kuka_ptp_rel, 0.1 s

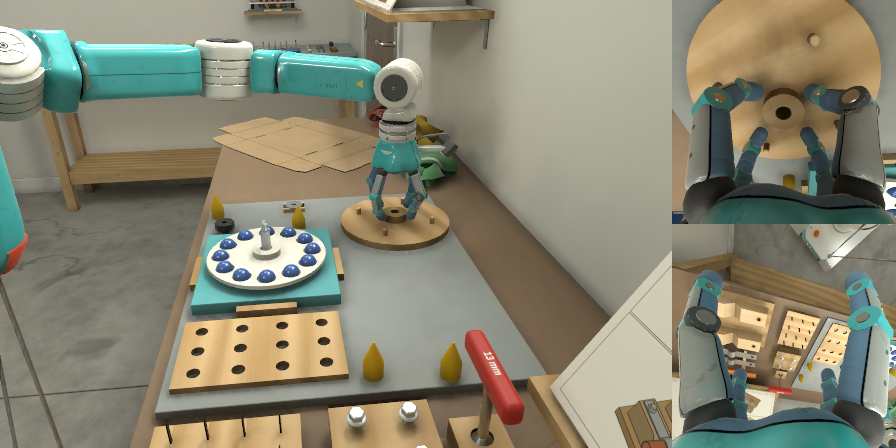R joints 116 50 -76 95 121 -97 -17, 405 -110 321, 0 0 -100, 0 100 0, 126, tips 0 -73 123, 72 0 123, 0 72 123, -72 0 123. L joints 53 73 -48 58 -95 87 -26, 492 602 46, 0 0 -100, 93 -36 0, 54, tips 0 33 123, 34 0 123, 0 -34 123, -34 0 123. Torso joints 440. Base. Camera 732 -188 425, -37 82 -45, 92 40 -2

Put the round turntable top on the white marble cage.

R: PTP_REL {A1 0.00, A2 -0.05, A3 -0.01, A4 -0.06, A5 -0.01, A6 -0.01, A7 -0.02}
L: PTP_REL {A1 -0.07, A2 -0.09, A3 -0.04, A4 -0.13, A5 -0.01, A6 -0.13, A7 -0.07}
L: GRIP(53.8)
